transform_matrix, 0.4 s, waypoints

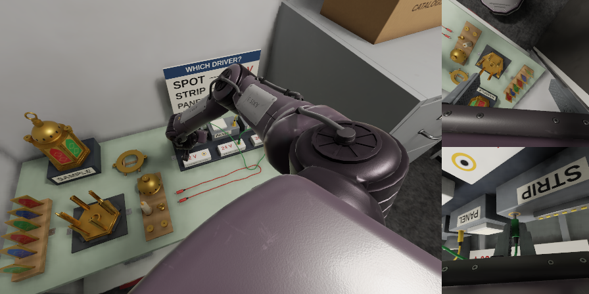R 577 -475 97, 36 -68 -65, 88 47 0, 11. L 471 181 536, 0 0 -100, 0 100 0, 110. Base. Head -50 53. Camera 104 -58 816, 38 -46 -80, -77 -64 0
right matrix: -0.302 0.884 0.357 0.577 0.570 0.467 -0.675 -0.475 -0.764 -0.001 -0.645 0.097; gripper: 0.011
left matrix: -1.000 -0.001 -0.002 0.471 -0.001 1.000 0.001 0.181 0.002 0.001 -1.000 0.536; gripper: 0.110
base: 0.000 0.000 0.000
head: -0.875 0.927

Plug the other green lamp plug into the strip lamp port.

right matrix: -0.302 0.884 0.357 0.576 0.570 0.467 -0.676 -0.474 -0.764 -0.001 -0.645 0.084; gripper: 0.000
left matrix: -1.000 -0.001 -0.001 0.470 -0.001 1.000 0.000 0.182 0.001 0.000 -1.000 0.536
